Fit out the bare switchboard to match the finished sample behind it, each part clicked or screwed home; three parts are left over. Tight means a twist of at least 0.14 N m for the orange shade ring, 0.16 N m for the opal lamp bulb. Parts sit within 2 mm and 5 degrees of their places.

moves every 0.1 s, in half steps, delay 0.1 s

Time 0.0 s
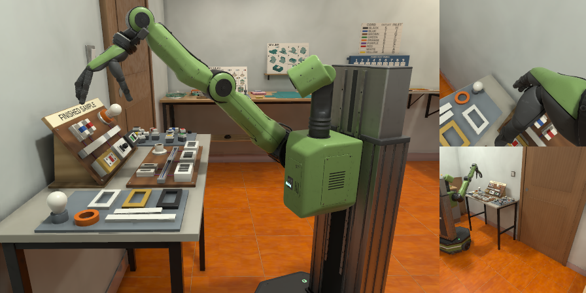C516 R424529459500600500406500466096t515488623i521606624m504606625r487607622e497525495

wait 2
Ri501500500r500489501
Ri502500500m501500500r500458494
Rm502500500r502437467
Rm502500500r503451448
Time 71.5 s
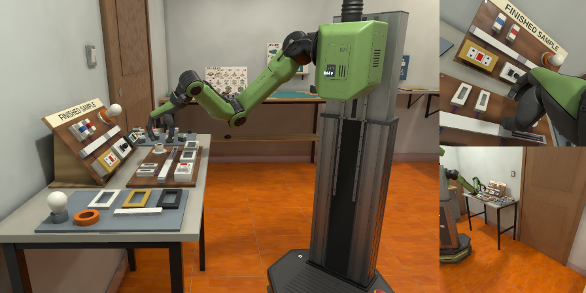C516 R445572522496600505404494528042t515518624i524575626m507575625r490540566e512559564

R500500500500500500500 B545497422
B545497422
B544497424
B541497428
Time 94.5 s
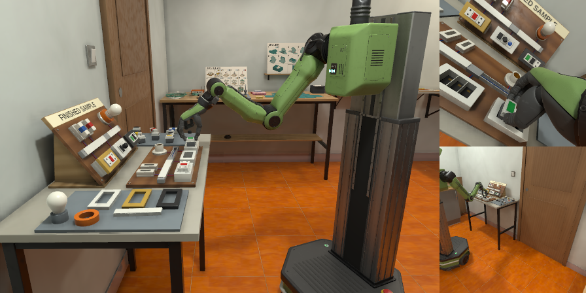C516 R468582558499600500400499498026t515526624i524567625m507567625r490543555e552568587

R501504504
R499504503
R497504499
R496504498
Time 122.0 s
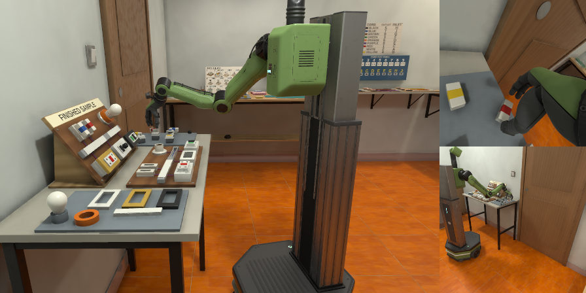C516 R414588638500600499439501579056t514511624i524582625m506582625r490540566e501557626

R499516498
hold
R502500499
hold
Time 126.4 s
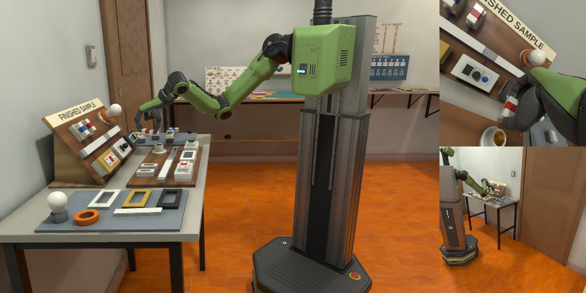C516 R429572548487599508402486513040t515519624i523574625m506574625r490542556e500559597

R500500500 B481499559
B483499551
B486499543
R500500500 B490499533
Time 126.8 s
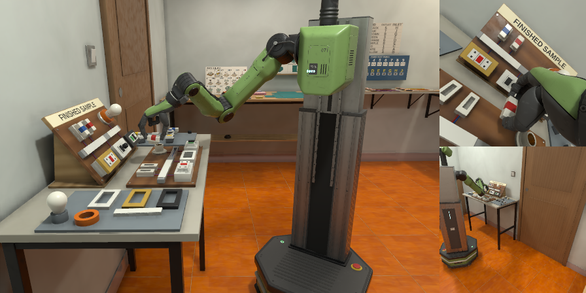C516 R440572525486599506401486496040t515519624i523574625m506574625r490542556e501559585

R500500500 B493499521
B497499510
R498500501
hold
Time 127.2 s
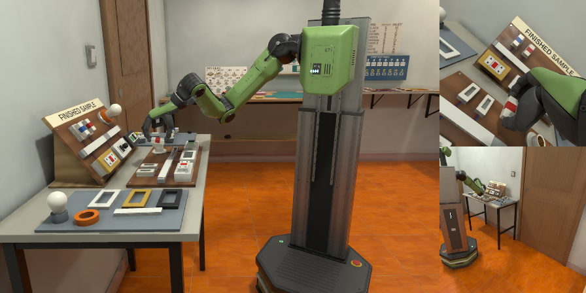C516 R444572518486599505401486490040t515519624i523574625m506574625r490542556e502559580

hold
hold
R483500478495506493500 B500500500
R465506459493512486500
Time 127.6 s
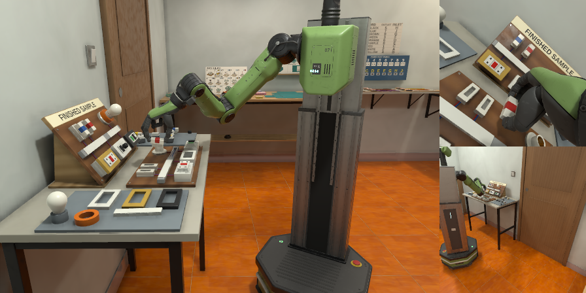C516 R443572518486599505401487491040t515519624i523574625m506574625r490542556e502559580

R463526457491512484500
R473546468493510486500
R487552485
R498548497496500498500
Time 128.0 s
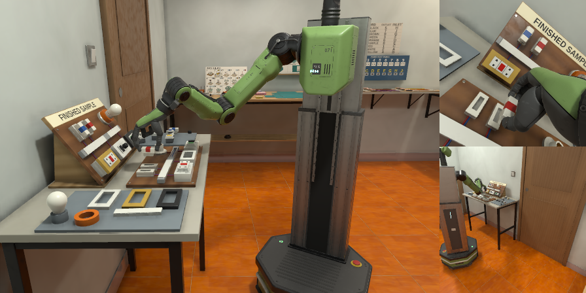C516 R437579509498600500400498500040t515519624i523574625m506574625r490542556e501558568

R500530500
hold
hold
hold
R501500502
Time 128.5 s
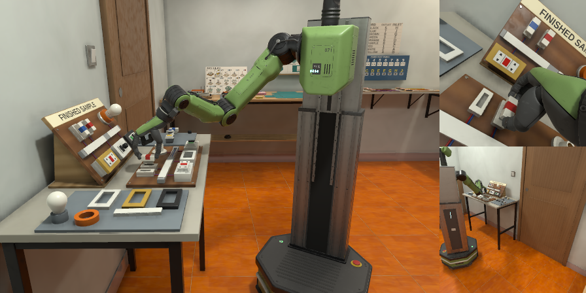C516 R436585509498600499400498499040t515519624i523574625m506574625r490542556e502559568

R500502500
R500506500
R502508499
R502508499
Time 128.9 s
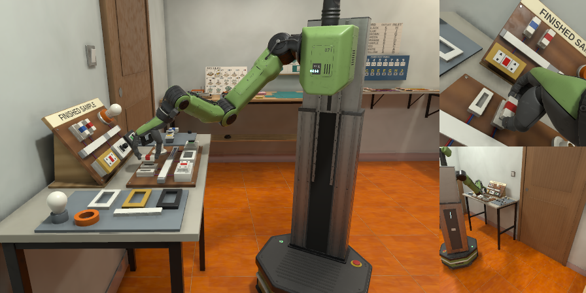C516 R436585509498600499400498499040t515519624i523574625m506574625r490542556e503559569

R500506500
R500506500502500499500
R500508500
hold
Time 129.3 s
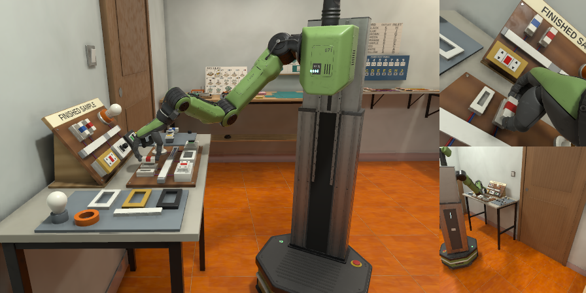C516 R437587509498600499400498499040t515518624i523573625m506574625r490542556e503560569

hold
hold
R498510501500500500500
R498518501
R499522503
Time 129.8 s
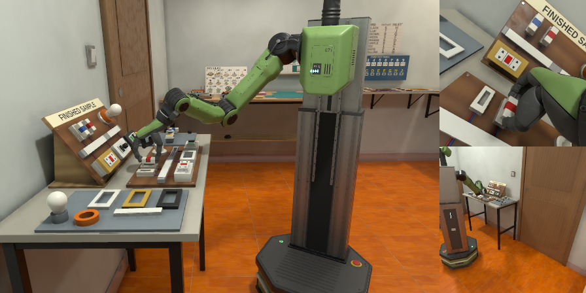C516 R436587509498600499400498499040t515518624i523573625m506574625r490542556e503560569

R499526503499500498500
R499532503
R499536503
hold
